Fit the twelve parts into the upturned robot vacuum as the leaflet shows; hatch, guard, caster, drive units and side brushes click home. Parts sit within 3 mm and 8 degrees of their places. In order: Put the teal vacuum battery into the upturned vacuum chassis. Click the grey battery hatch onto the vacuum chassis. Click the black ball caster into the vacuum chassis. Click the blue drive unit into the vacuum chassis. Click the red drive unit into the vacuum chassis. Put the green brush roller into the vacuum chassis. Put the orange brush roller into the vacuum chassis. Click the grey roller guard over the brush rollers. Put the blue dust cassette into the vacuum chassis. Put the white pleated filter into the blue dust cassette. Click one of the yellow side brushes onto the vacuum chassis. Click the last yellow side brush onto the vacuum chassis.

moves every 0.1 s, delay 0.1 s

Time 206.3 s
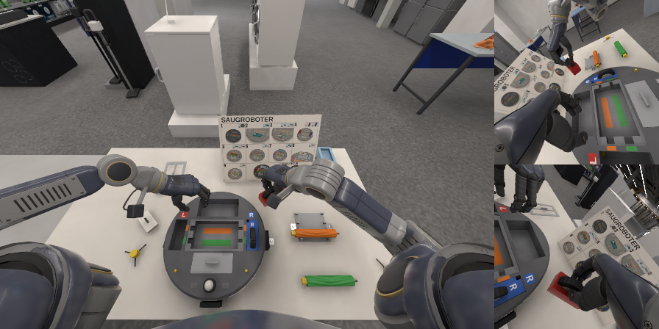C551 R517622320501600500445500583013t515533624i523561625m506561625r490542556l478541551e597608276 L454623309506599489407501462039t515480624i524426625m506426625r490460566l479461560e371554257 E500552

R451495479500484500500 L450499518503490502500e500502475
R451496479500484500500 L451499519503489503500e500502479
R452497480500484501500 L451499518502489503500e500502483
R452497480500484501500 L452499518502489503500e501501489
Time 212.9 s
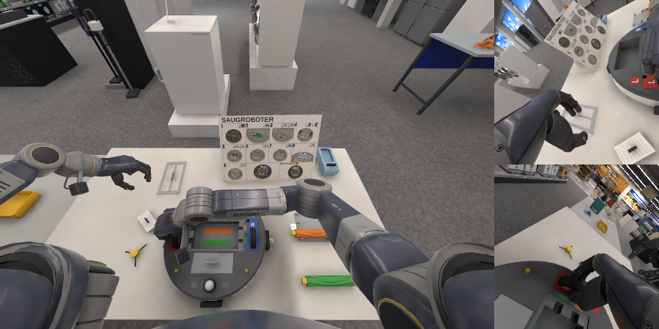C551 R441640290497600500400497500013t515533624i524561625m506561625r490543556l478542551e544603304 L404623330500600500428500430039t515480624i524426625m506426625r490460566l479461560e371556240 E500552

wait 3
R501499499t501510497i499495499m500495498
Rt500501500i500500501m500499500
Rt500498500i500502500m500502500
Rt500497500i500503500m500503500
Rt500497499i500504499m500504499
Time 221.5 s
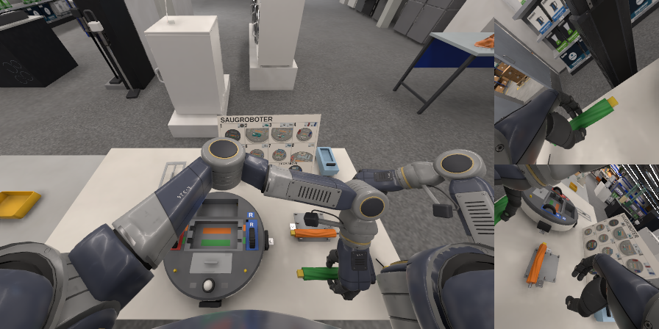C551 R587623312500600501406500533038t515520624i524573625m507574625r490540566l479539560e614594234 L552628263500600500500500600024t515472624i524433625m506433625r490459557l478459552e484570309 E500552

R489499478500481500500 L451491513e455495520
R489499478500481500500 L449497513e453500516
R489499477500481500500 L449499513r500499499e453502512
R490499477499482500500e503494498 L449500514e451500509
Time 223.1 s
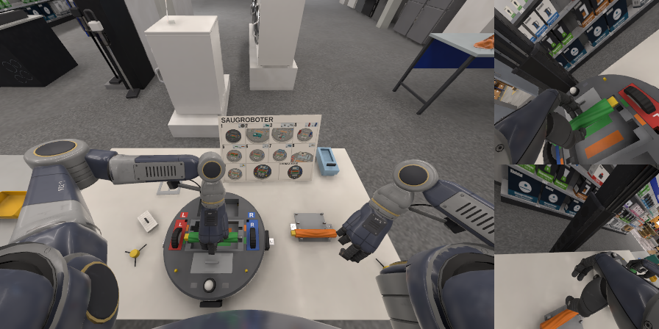C551 R570623278501600500433501426038t515520624i524573625m507574625r490540566l479539560e624565235 L472634287500600500501500600024t515472624i524433625m506433625r490457556l478458551e402568307 E500552

R491500500500482500500e502498529 L500503500
R491500506500481500500e502488537 L500500499
R491500513500481500500e499486544
R490502521500482500500e494493549
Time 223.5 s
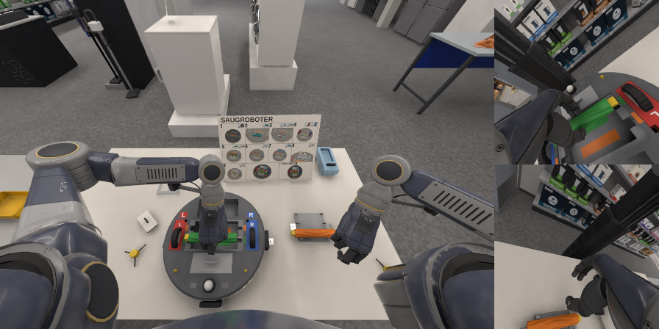C551 R566623279500600501456501410038t515520624i524573625m507574625r490540566l479539560e625563248 L471635288500600500501500600024t515472624i524433625m506433625r490457556l478458551e402570307 E500552

R491506527500482500500
R492519528500482500500
R493533525500483500500
R495543517500486500500e485522530
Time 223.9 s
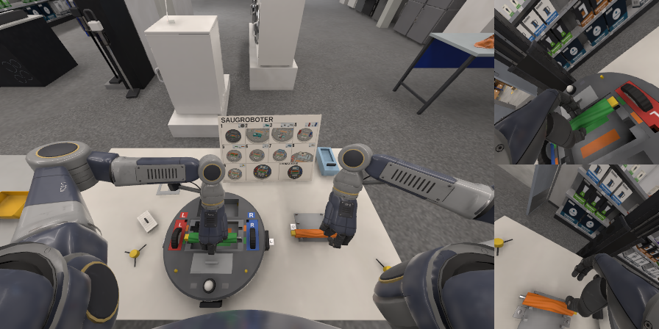C551 R563630291500600500483500401038t515520624i524573625m507574625r490540566l479539560e621563269 L471636287500600500502500600024t515472624i524433625m506433625r490457556l478458551e402570306 E500552

R497547510501489500500e487522520
R499540504501493500500e490517513
R499528501501496500500
R500514500
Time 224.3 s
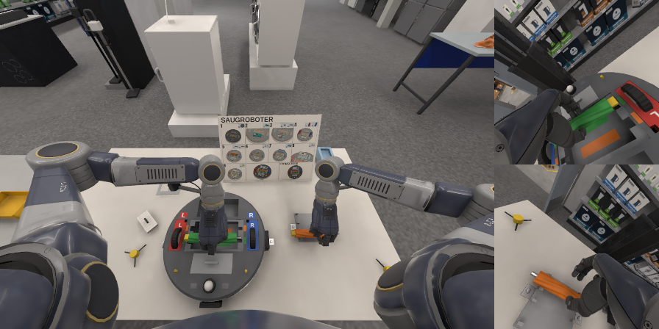C551 R562648295500600500497500400038t515520624i524573625m507574625r490540566l479539560e615573279 L471635287500600500501500600024t515472624i524433625m506433625r490457556l478458551e402569306 E500552

R500503499
hold
hold
hold
hold
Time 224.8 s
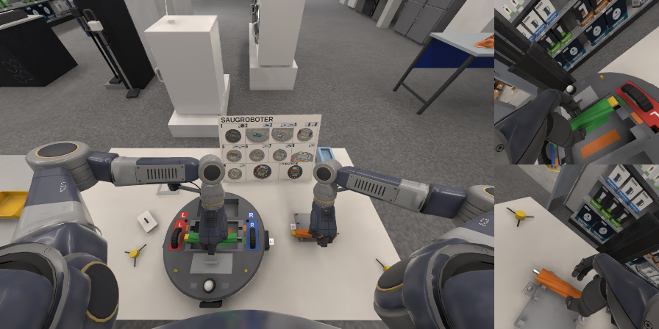C551 R562650295500600501498501400038t515520624i524573625m507574625r490540566l479539560e615574279 L471635287500600500501500600024t515472624i524433625m506433625r490457556l478458551e402569306 E500552

hold
L500500499
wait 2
L500500499
L500502499502500499500
L500503498503500498500
L499504497503499498500
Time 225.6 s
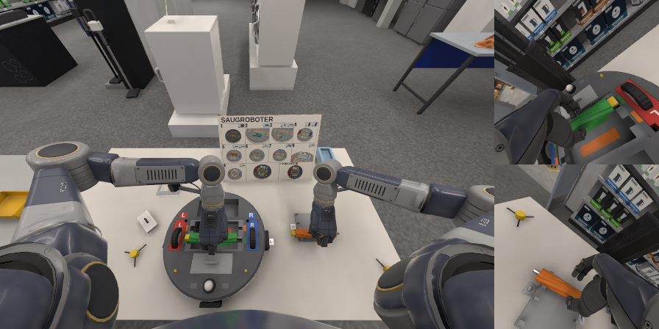C551 R562650295500600501498501400038t515520624i524573625m507574625r490540566l479539560e615574279 L471636287500600501502499600024t515472624i524433625m506433625r490457556l478458551e402570306 E500552

L499504497503499499500
L500504497503499499500
L500504498503499499500
L499504499502500499500
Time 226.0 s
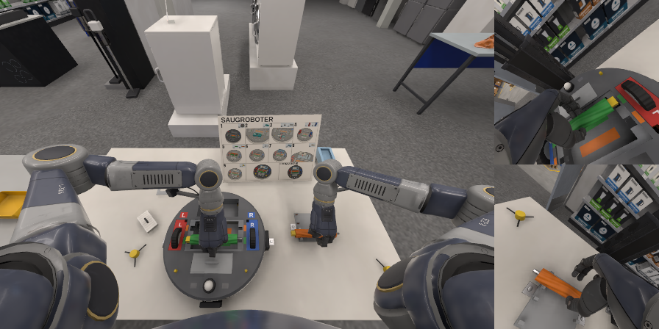C551 R562650295500600501498501400038t515520624i524573625m507574625r490540566l479539560e615574279 L472638287503600506500494600024t515472624i524433625m506433625r490457556l478458551e400570305 E500552

L499505499
L500505499
L500504499
L500502500500501500500
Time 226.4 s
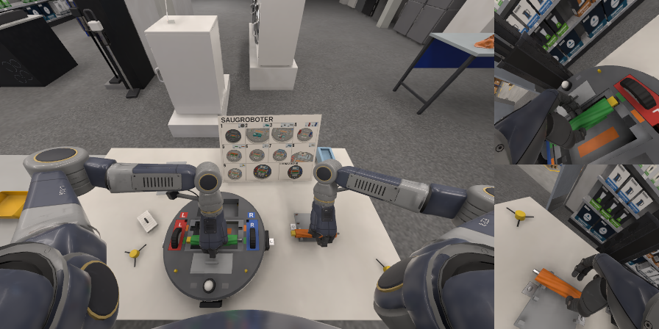C551 R562650295500600501498501400038t515520624i524573625m507574625r490540566l479539560e615574279 L471641287503600507500493600024t515472624i524433625m506433625r490457556l478458551e400572305 E500552

L500502501500502500500
L500502501500502500500
L500502500500502501500
L499502498500500500500
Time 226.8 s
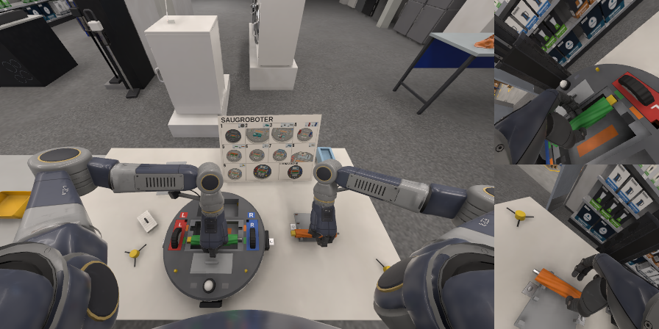C551 R562650295500600501498501400038t515520624i524573625m507574625r490540566l479539560e615574279 L472642287503600507503493600024t516472624i524433625m506433625r490457556l478458551e401572305 E500552

L499502498500498499500
L499501498500498498500
L499500498500499498500
L499500498501500498500
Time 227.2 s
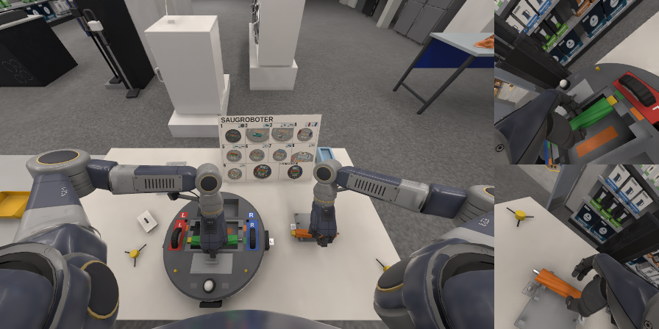C551 R562650295500600501498501400038t515520624i524573625m507574625r490540566l479539560e615574279 L471642287504600507501493600024t515472624i524433625m506433625r490457556l478458551e400573304 E500552

hold
L500500499500500500500
hold
R499501499 Lt501487497i500506499m499505499
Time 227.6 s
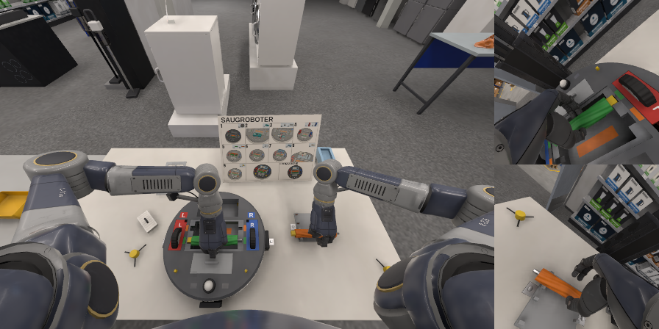C551 R562650295500600501498501400038t515520624i524573625m507574625r490540566l479539560e615574279 L471642287506600507501493600024t515472624i524434625m506433625r490457556l478458551e399573303 E500552

R500508500499499500500 Lt500496499i500502499m500502499
R500515501t500503500i500497500m500496500 Lt500501500i500499500m500499500
R500516501t500504500i500496500m500495500 Lt500502500i500498500m500498500
R500514499m500495500 L499500498t500502500i500497500m500497500
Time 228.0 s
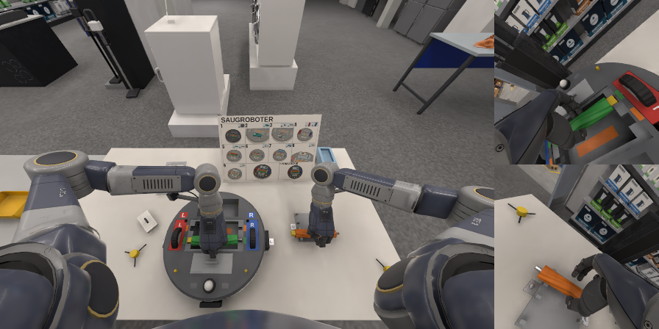C551 R562655296500600500499500400036t515521624i524572625m507572625r490540566l479539560e614576280 L472642287506600507500493600027t515474624i524433625m506433625r490457556l478458551e399573303 E500552

R500509499t500504500i500496500m500495500 Li500497500m500497500
Ri500496500m500495500
Rt500503500i500496500m499500500 Li500496501m500496501
Rt500500501i500501500
Rt500505499i500498500m500496499r500500499l500500499 Li500495501m501496501
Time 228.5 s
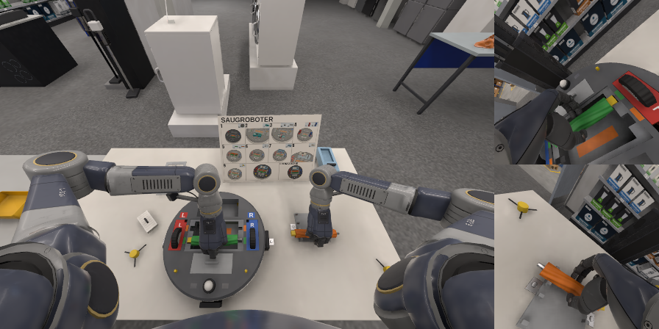C551 R562658296500600500499500400027t515525624i524567625m506568626r490540566l479539560e613579280 L471642287506600507500493600029t515476624i523433625m506432624r490457556l478458551e399573303 E500552

Rt501511497i499495498m500492497r500500497l500500497 Li500495501m501496501
Rt501516495i499491498m500490497l501500497 Li500494501m501496501
Rr500500497 Lm500495501
Rt501515496i499492498m499490497r500500497l501501497 Li501494501
Li501493501
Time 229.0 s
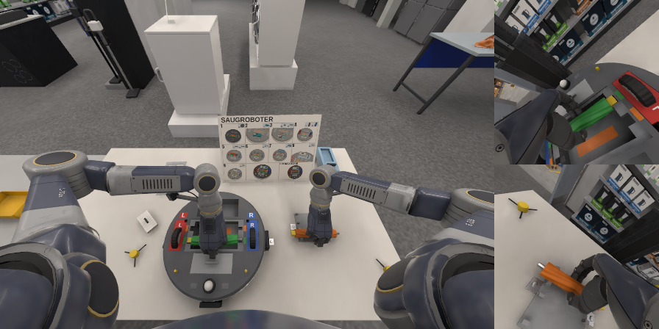C551 R562658296500600500499500400024t515528624i524567625m506567625r490540563l479539557e613579280 L471642287506600507500493600030t515476624i523432625m507431624r490457556l478458551e399573303 E500552

R499492499r500500497 L500495498
R499480499r500500497l500500498 L500484498i501493501e499490502
R498467499 L497477501500496500500t500495500i500504500m500503501r500502510l501503509e494486498
R495455498r500501497l500500498e504477503 L493477507500489500500m500505500e484487489
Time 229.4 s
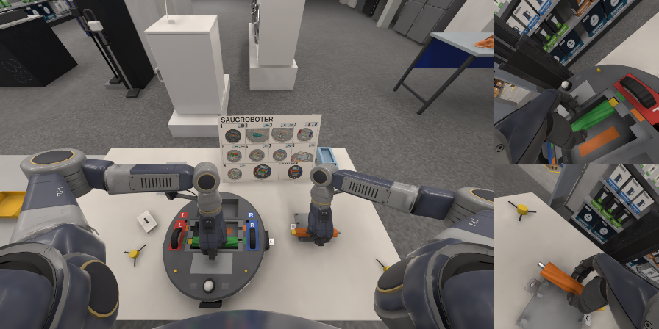C551 R562654296500600500499500400024t515527624i524567625m506566626r490540560l479540554e614577280 L471639287506600507500493600035t515476624i524426626m506427625r490457556l478458551e399571304 E500552

R488449499e501476507 L487482515499484500500m500505500e479490483
R480450499e496471516 L480487522499482501500i500505500m500506500e479491479
R469458499r500501499l500501499e488470525 L476492527499482501500t500497499i500502499m500502499e479493478
R459468499e479481533 L474495530499482500500t500499500i500502500m500503500e482495478
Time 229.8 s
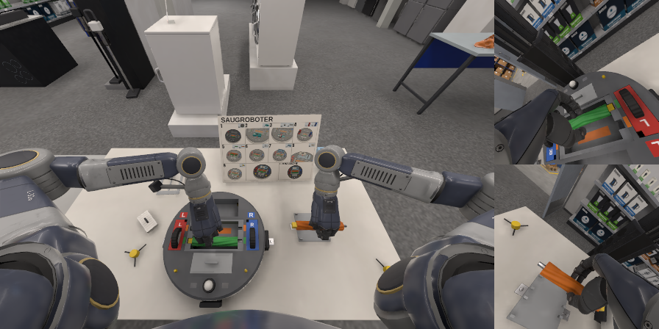C551 R557634296500600500499500400024t515527624i524567625m506566625r490541557l479540552e614566283 L466631293503600507479494598024t515471624i524433626m506432626r490459566l479461560e390566297 E500552

R451480499e472496536 L472498532499481500500t500495499i500503499m500503499l500500499e484497479
R447491499r499501499l500501499e465504538 L471499534499481501500t499501500i500501500m500502500l500500499e487499482
R446497498e460507537 L471500534500482501500l500500499e491499486
R446499498e457508534 L471501534500482500500l500500501e493500488
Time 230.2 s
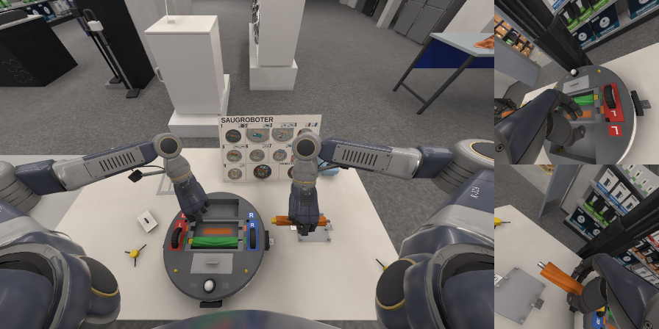C551 R537624296501600500499500400024t515527624i524567625m506566625r490542557l478541551e603561299 L454630308501600506452496588017t515468624i524437625m506436625r490459566l479461559e383565288 E500552

R446500499e454507530 L471502534499482500500l500500501e495501492
R446500499e452506526 L471502534499481500500e497501495
R446500499e450505522 L471503535500481501500e500501500
R446500498e450509517 L471504535500482501500e501503501
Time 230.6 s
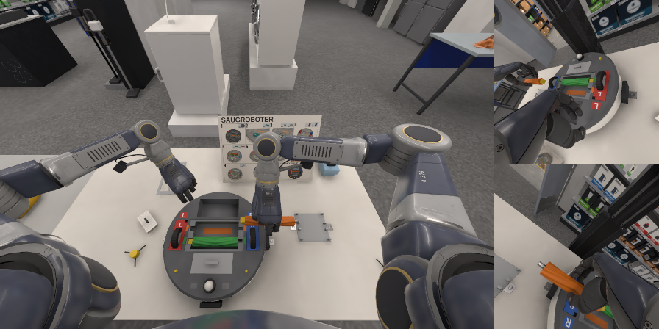C551 R513624296501600500499500400024t515527624i524567625m506566625r490542556l478542551e583564312 L441630324500600504429497571020t515471624i524436625m506436625r490459566l478461560e381565283 E500552

R447500499 L472504534499482500500e503505504
R447502499 L472505534499482500500e505505507
R449508499 L472506534500482500500e506504509
R452516499 L472508533500482500500
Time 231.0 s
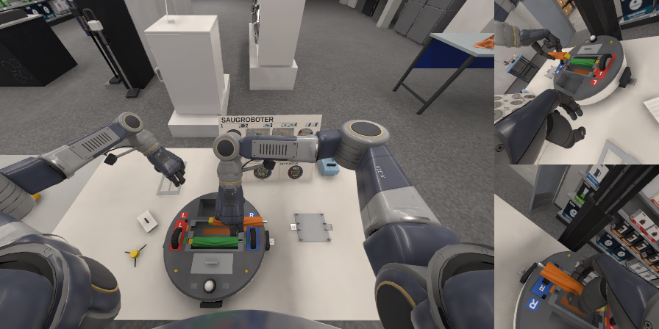C551 R491624296501600499499499400024t515527624i524567625m506566625r490542556l478542551e560567319 L430632338499600502414498551020t515471624i524436625m506436625r490459566l478461560e382567285 E500552

R464521499 L473511532500481500500
R481523499 L475515530500481500500
R494518500 L479523527500482500500
R500508499 L483532523500482500500e515515515
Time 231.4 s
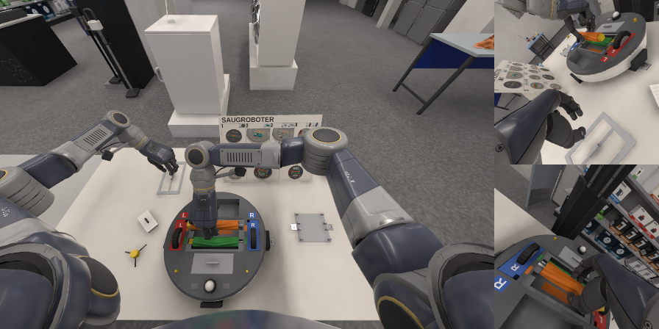C551 R472633296501600499499499400024t515527624i524567625m506566625r490542556l478542551e544572318 L416638354500600500402500521020t515471624i524436625m506436625r490459566l478461560e386571289 E500552

R501501499 L487534516500485501500e515516512
R501500499501501500500 L493529507500490501500e512517507
L499520501500495500500e508511503
L501508499501498500500e503505502
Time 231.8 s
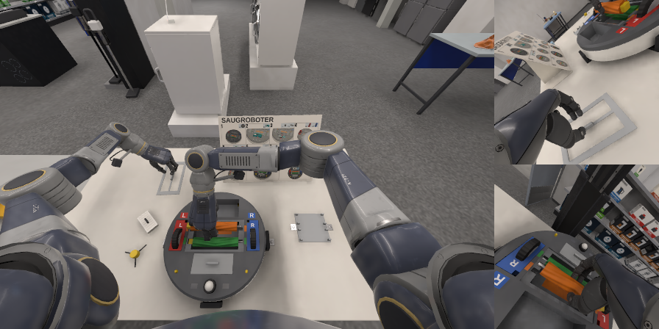C551 R472636296500600500498500400024t515527624i524567625m506566625r490542556l478542551e543573317 L410652362500600499400500499020t515471624i524436625m506436625r490459566l478461560e392578294 E500552

hold
hold
hold
L501499499
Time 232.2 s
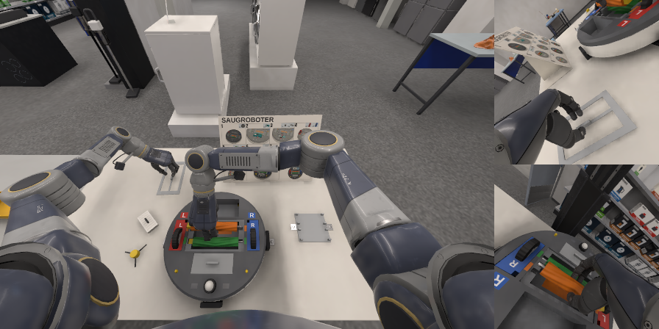C551 R472636296500600500498500400024t515527624i524567625m506566625r490542556l478542551e543573318 L409654362500600500400500497020t515471624i524436625m506436625r490459566l478461560e392579294 E500552

R501499499
R502499499
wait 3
R502501499500499500500
R502503499
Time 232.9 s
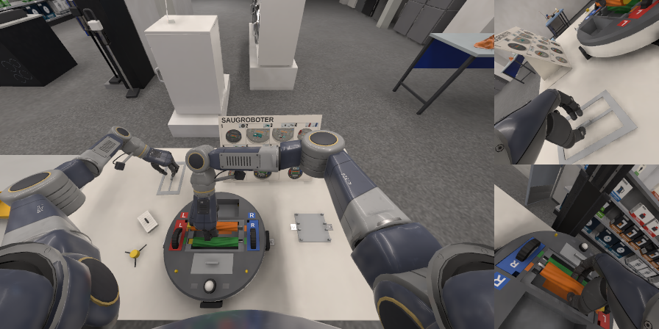C551 R472636296500600500498500400024t515527624i524567625m506566625r490542556l478542551e543573318 L410654362500600500400500497020t515471624i524436625m506436625r490459566l478461560e392579294 E500552

R501505499500499499500
R501505499500498499500t500514496m500490496r500501500
R501504499
R501504500500498500500
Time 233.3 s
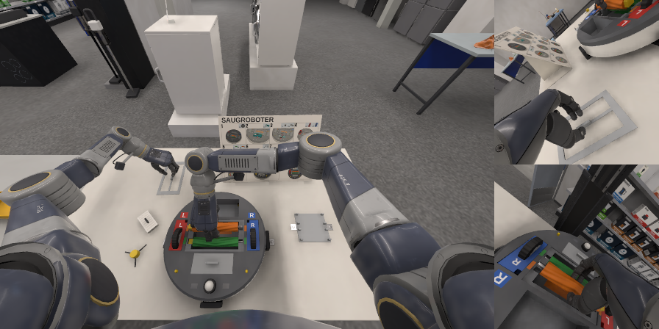C551 R472638296502600500501500400024t515527624i524567625m506566625r490543556l478542551e542574317 L410654362500600500400500497020t515471624i524436625m506436625r490459566l478461560e392579294 E500552

R501505499
R501505499500500499500e495498500
R501504499e496498500
R501504499
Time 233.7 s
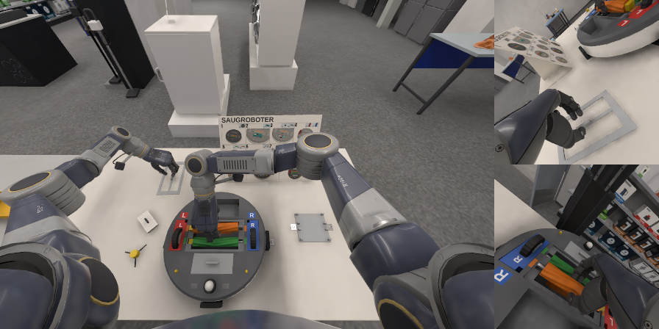C551 R472640296502600500502500400024t515527624i524566625m506566625r490543556l478542551e541575317 L410654362500600500400500497020t515471624i524436625m506436625r490459566l478461560e392579294 E500552

R501503499
R501502500500502500500
R501502501
R502502501500502501500
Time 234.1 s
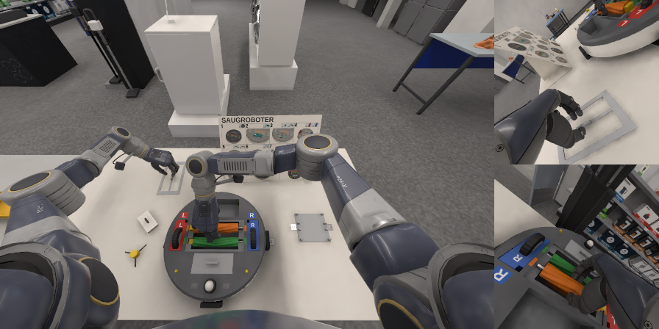C551 R472642297503600500500500400024t515527624i524566625m506566625r490543556l478542551e541575317 L410654362500600500400500497020t515471624i524436625m506436625r490459566l478461560e392579294 E500552

R501502499
R501502498501499501500
R501502498501498500500
R501501499500498498500
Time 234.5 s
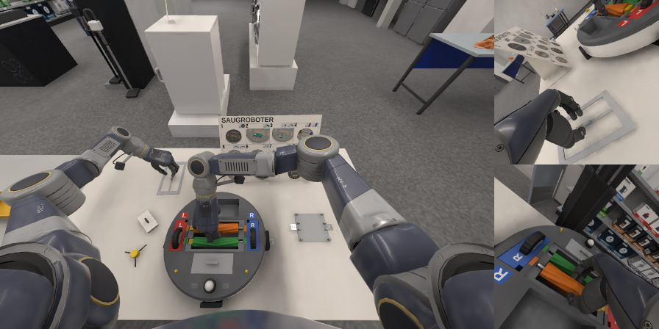C551 R472643296502600500500500400024t515527624i524566625m506566625r490543556l478542551e542576317 L410654362500600500400500497020t515471624i524436625m506436625r490459566l478461560e392579294 E500552

R500501499500499497500
hold
hold
hold
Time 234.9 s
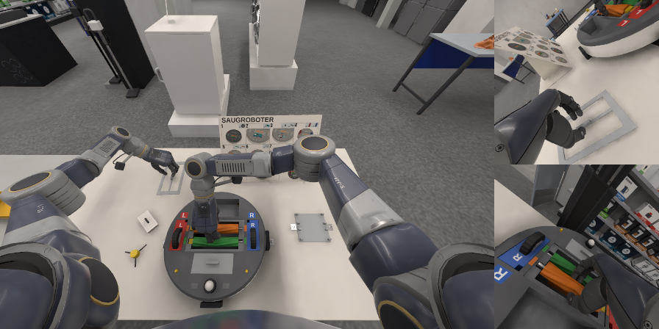C551 R472643296505600500501500400024t515527624i524566625m506566625r490543556l478542551e539576317 L410654362500600500400500497020t515471624i524436625m506436625r490459566l478461560e392579294 E500552

Rt500507498i500496499m500495498 L502505502
Rt501500500i500499500m500499500 L502511504t500497500i500503500m500504500
Rt500498500i500502500m500502500 L502513502t500496500i500504500
R502499500t500497500i500502500m500502500 L502511500m500504500
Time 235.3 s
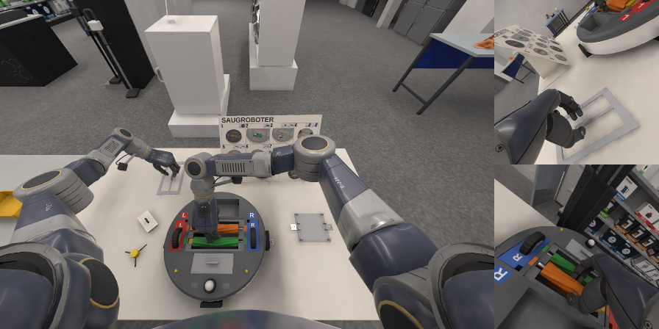C551 R472643296504600500501500400025t516527624i524567625m506567626r490543556l478542551e539576317 L410658364500600500400500497017t515470624i524437625m506438625r490459566l478461560e395581296 E500552

L501506499t500496500i500504500m500505500
Lt500497500i500504500
Lt500497500i500504500m500505500
Lt500497500i500504500m500505500
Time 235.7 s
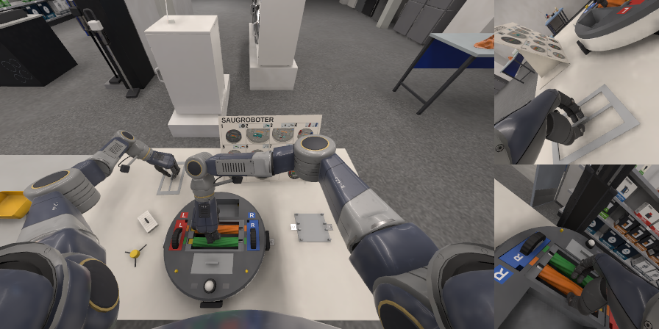C551 R472643296504600500502500400027t515527623i524569625m506568625r490543556l478542551e540576317 L410660364500600500400500497008t515465624i524442625m506443625r490459566l478461560e397582297 E500552

Rt500496501 Lt500497500i500504500m500505500
Lt500501500i500504500m499500500
Rt500495501 Li500505500m500499500
Lt501490497i499503499m499505498r500500499l501500499
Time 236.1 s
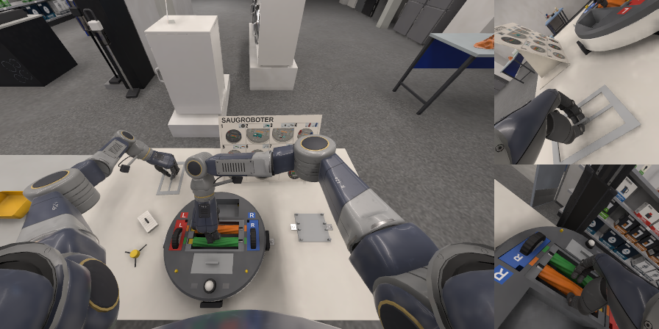C551 R472643296504600500502500400027t515526623i524569625m506568625r490543556l478542551e540576317 L410660364500600500400500497005t515465625i524446626m506446626r490459566l478461560e397582297 E500552

Rt500495501 Lt502478492i498507496m499510495r500500497l501500497
Rt500494501 Lt503471488i497510495m499514493
L503499499i497511494r500500497l501500497
Lt503475489i497512495r500500497l501500497
